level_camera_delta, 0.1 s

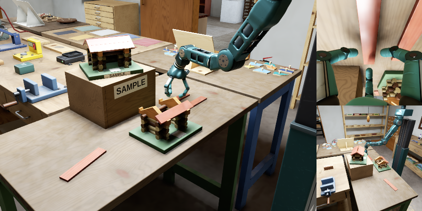R 80 608 1369, -16 97 -19, 35 -13 -93, 58, tips 0 -37 143, 32 18 143, -32 19 143. Base. Camera 648, 0 44 90, 100 -1 0

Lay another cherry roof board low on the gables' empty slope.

R506511508500501500499t500500499i500500500m500500500
